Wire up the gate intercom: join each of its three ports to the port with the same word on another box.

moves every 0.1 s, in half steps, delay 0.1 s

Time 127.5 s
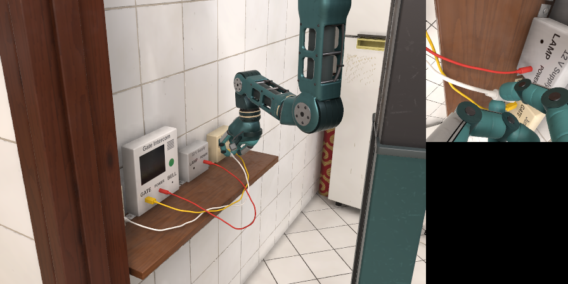C521 R510627544466583544449444566019t500530607i510506649m489506649e556572474

R458506458499468499500
R452510463497472497500
R447516470496478498500
R444520476496484498500
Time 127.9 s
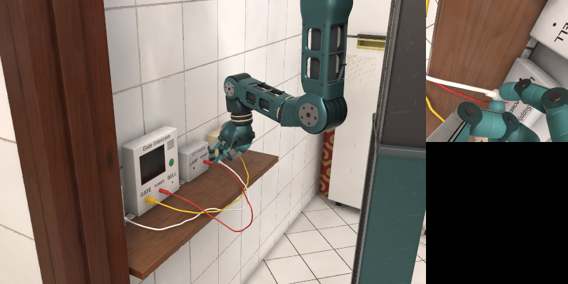C521 R501629534458584534434446552020t500530607i510506649m489506649e557572475

R444522478496488496500
R447522481496490496500
R458518487497492497500
R469512491499494499500
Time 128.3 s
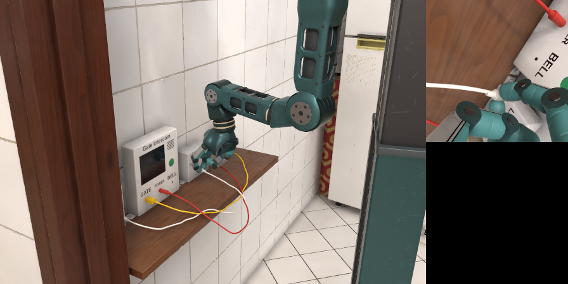C521 R489634529457586527427449546020t500530607i510506649m489506649e552573481

R485506495
hold
hold
hold
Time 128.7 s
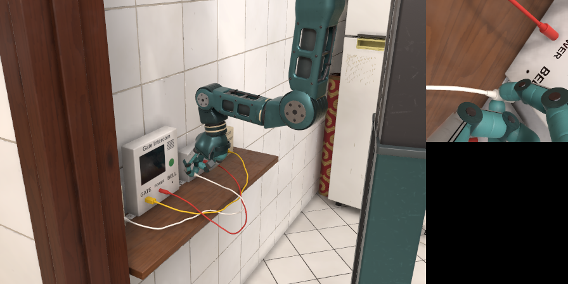C521 R484635528457586526426450544019t500530607i510506649m489506649e550572483

hold
R493508496497500494500
R485518490493500490500
R475528485492502486500
R471530483491502484500
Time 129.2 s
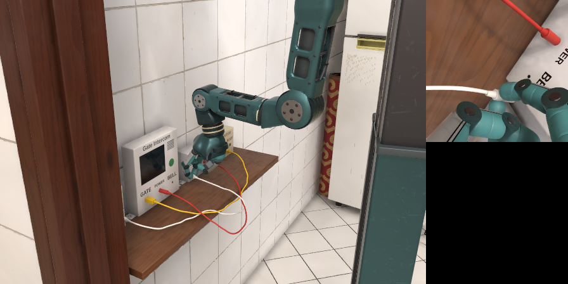C521 R483637527460589524424453545020t500530607i510506649m489506649e547572484

R471522492492500488500
R476512501496500493500
R481504506497500497500
R486500508
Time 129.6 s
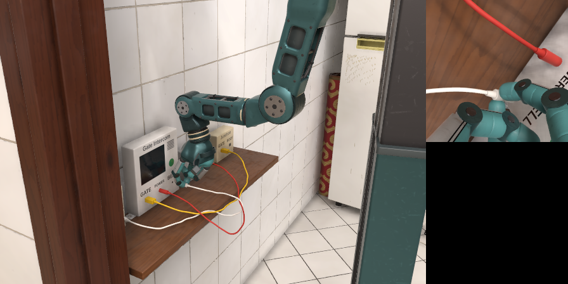C521 R477642525468593520421463548019t500530607i510506649m489506649e537571489

R487498509
R488498508
R491498505
hold
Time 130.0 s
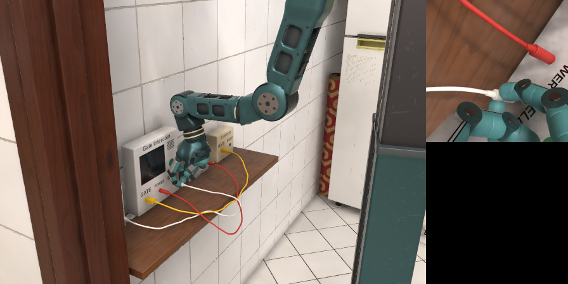C521 R475642526469593519420464549019t500530607i510506649m489506649e534570491

hold
hold
R491500505500500500500
R486500508
R487498509
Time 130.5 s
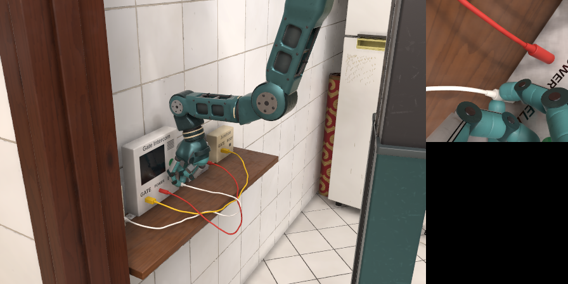C521 R474642527469593518420464549019t500530607i510506649m489506649e533570492

R490498507
R490498507
hold
hold
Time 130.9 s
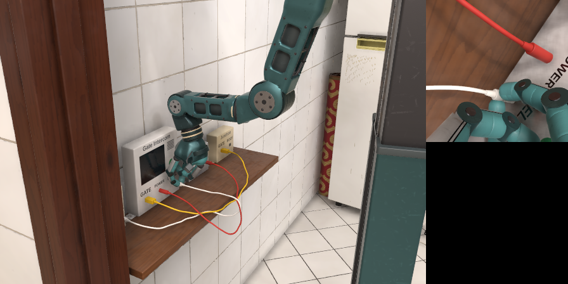C521 R474642527470594518420465549019t500530607i510506649m489506649e532569492

R494498503501500501500
R500500500
R501500499
hold
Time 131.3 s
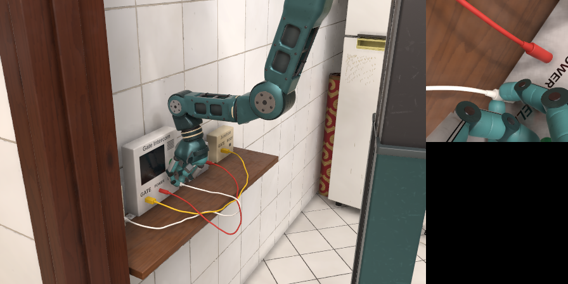C521 R474642527469593518420464549019t500530607i510506649m489506649e533569492

R501500499
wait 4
R503500497
hold
hold
Ri510506498m490506498
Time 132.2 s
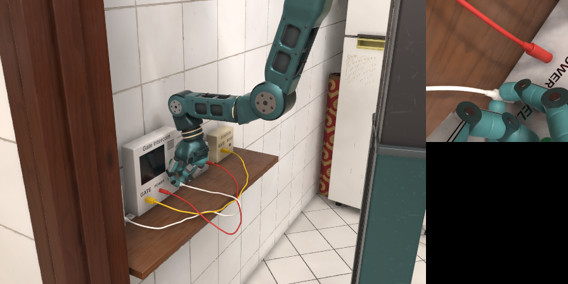C521 R474642527469593519420464549019t500530607i510506649m489506649e533570492

hold
hold
R500500500t500500499i511506502m489506502
Ri504502504m496502504
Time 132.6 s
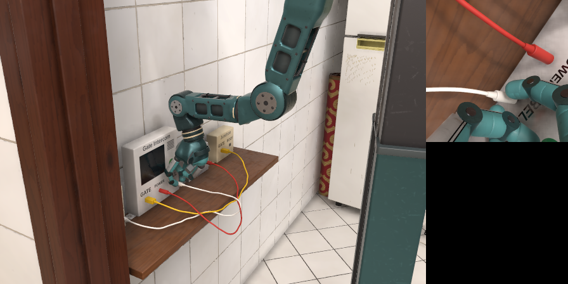C521 R474642527469593519420464549031t500530607i518510647m482511647e534570492

Ri501501504m499500504
Ri498499503m502499503
Ri498499502m503498502
Rt500500501i498499501m502499501
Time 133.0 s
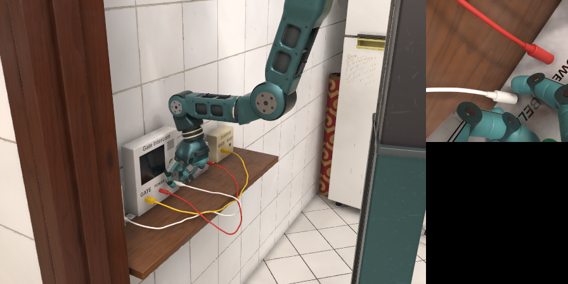C521 R474643527469593519420464549037t500530606i522513651m478513651e533570492

hold
hold
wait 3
R499500501
hold
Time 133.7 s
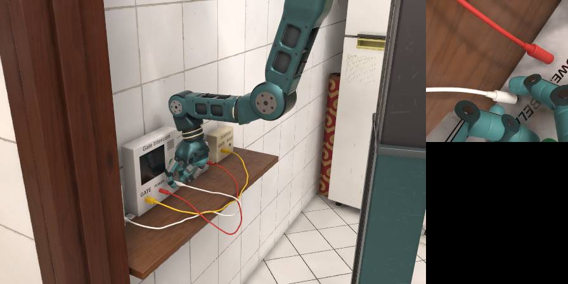C521 R474643527469593519420464549035t500530607i520512652m479512652e533570492

hold
hold
hold
R504500499503500503500
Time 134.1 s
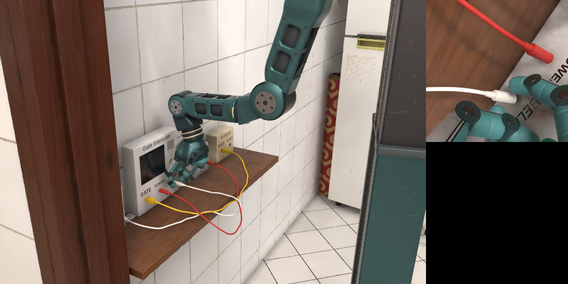C521 R474643527469593519420464549035t500530607i520512652m479512652e533570492

R510502496505500509500
R514502492508498514500
R516502491509498516500
R513502493509500513500
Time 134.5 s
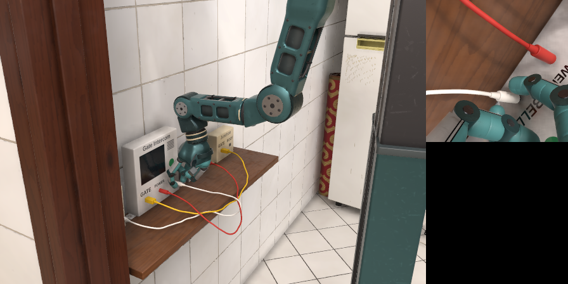C521 R475643526464591522422458547035t500530607i520512652m479512652e539571489

R510502496505500509500
R504502499503500506500
hold
hold
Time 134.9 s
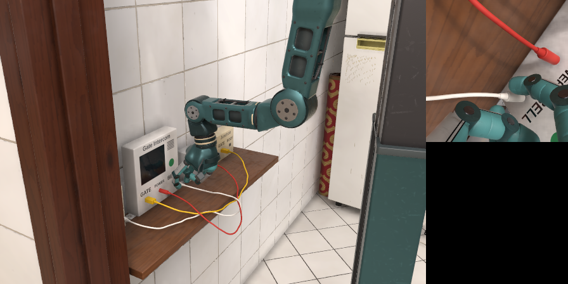C521 R478643525457587526426450544035t500530607i520512652m479512652e545572485

hold
Ri491495500m508495500
Ri481489490m519489491
Ri480489489m520488489
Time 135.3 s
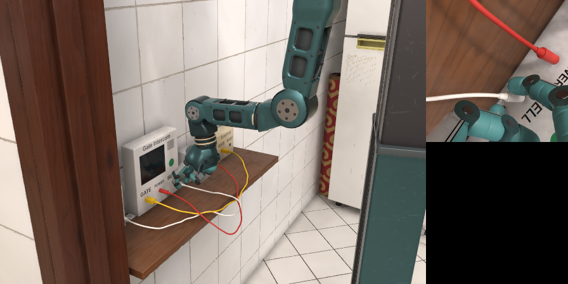C521 R477643525457586526426450544030t500530607i517510652m483510653e545572485

Ri481489487m520489487
Ri482490487m519489486
Ri482489486
hold
Rt500500499i482490485
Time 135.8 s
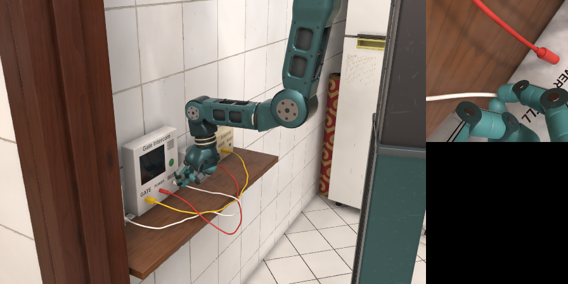C521 R477643525457587526426450544016t500530607i508505648m491505649e545572485

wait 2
R494500503
R490500504
R486498508
R480496511
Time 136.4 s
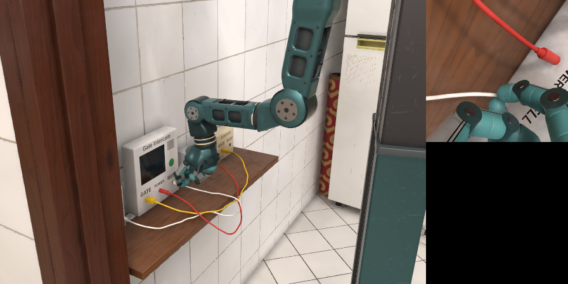C521 R477643525458587526426450545016t500530606i508505647m491505649e544572485

R476496512
R474496513t500500501
R471496516
R467494517t500500499
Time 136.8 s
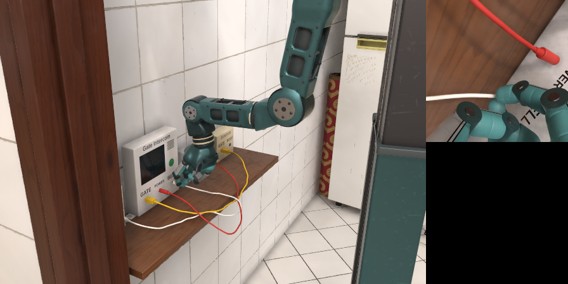C521 R477643526459588525425452545016t500530606i507504646m490506649e542572486

R467494517
hold
hold
hold
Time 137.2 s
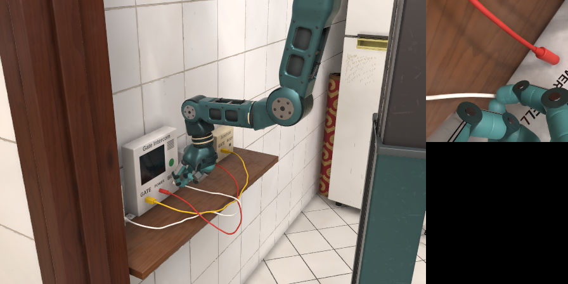C521 R477643526459588525425453546016t500530605i507504646m490506649e541572487

R465494519
R463494519
hold
hold
hold
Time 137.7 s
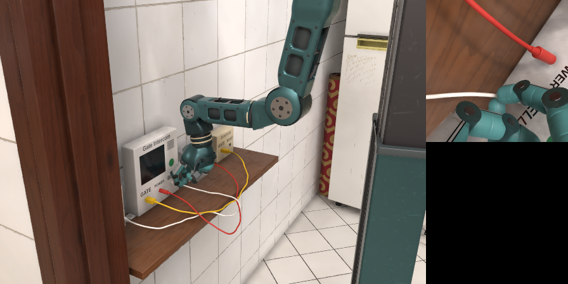C521 R476643526459588525425452546016t500530605i508505646m491505649e541571487

hold
R478498512
R486498508
R496498504
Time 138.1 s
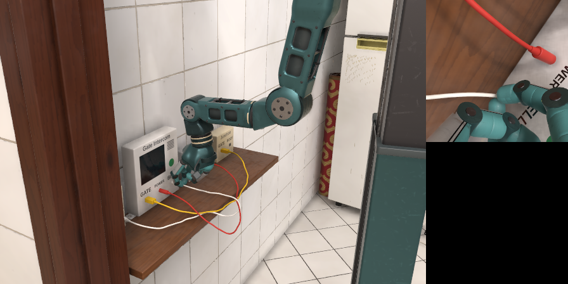C521 R476643526458587525425451545016t500530605i508505646m491505649e541572487

R501498499
R501500499
R501500499
Rt500500502
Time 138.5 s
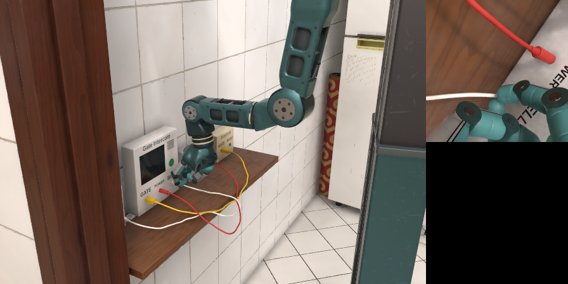C521 R476643526457587526426450545016t500530605i508505646m491505649e543572486

hold
Rt500500501i499499498m503498496
Rt500500499i510506498m490506498
hold
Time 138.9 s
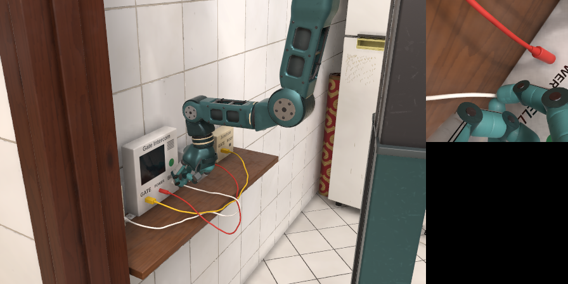C521 R476643526457587526426450545017t500530607i508505646m491505649e543572486

Ri510506498m490506498
Ri510506505m491505503
Ri504502506m496502505
Rt500500501i499500505m499500505
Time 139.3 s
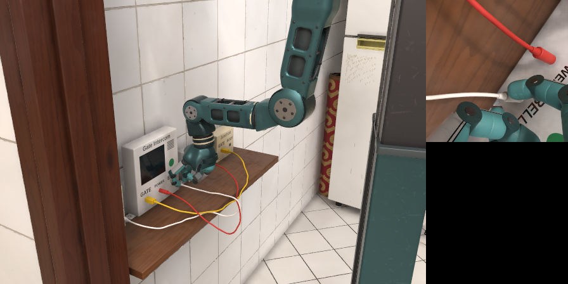C521 R476643526457587526426450544035t500530606i520512646m479512648e543572486

Ri499499504m501499503
Ri499500503
hold
hold
R507490496
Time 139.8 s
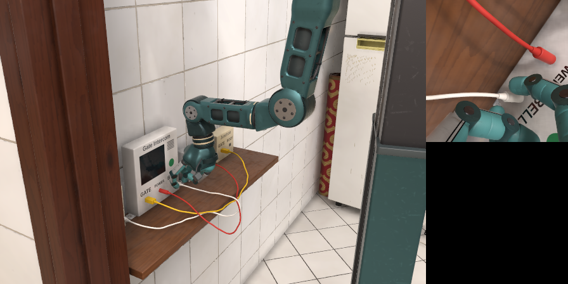C521 R476643526457587526426450544035t500530607i520512652m479512652e543572486

R514480492
R525470485
R535464478
R543464473503500503500
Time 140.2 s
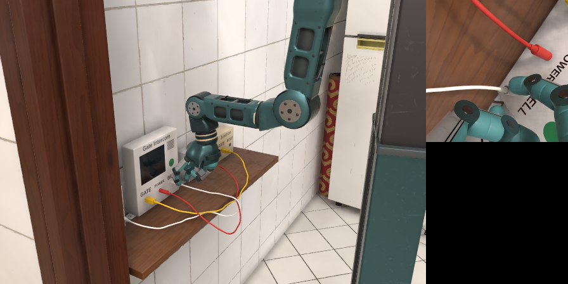C521 R479639524457587526426450544035t500530607i520512652m479512652e547572484

R551468469504500504500
R553474469503500506500
R548478472503500506500
R535484478503500506500
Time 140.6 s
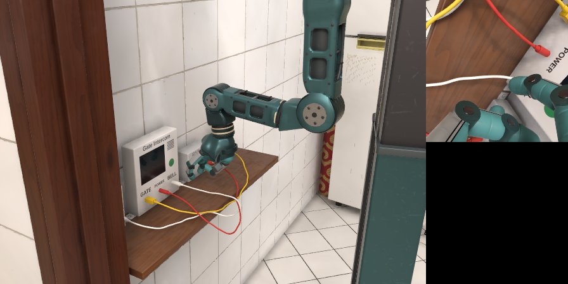C521 R490632517455585527427447544035t500530607i520512652m479512652e560572476

R523490487503500503500
R511496495
hold
hold
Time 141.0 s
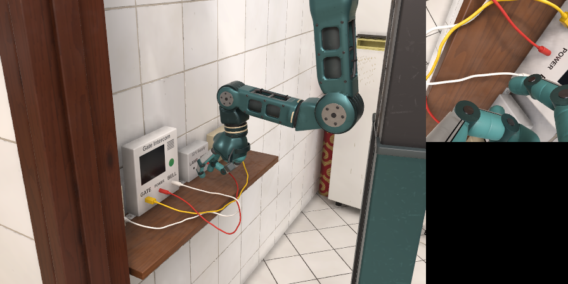C521 R495629514452583529429444543035t500530607i520512652m479512652e567571472

hold
hold
hold
hold
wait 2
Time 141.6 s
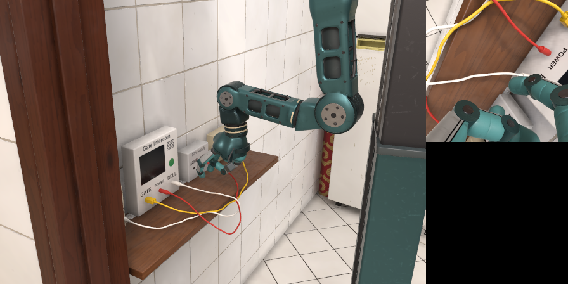C521 R495629514453583529429445543035t500530607i520512652m479512652e567571472

hold
hold
hold
hold
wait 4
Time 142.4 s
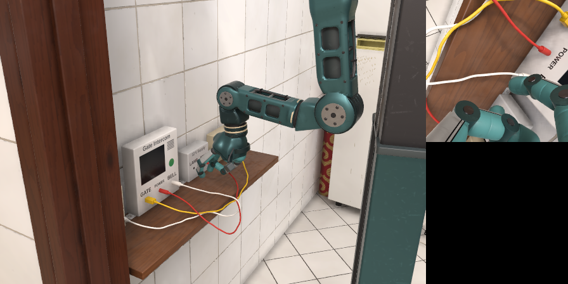C521 R495629514453583529429445543035t500530607i520512652m479512652e567571472

done
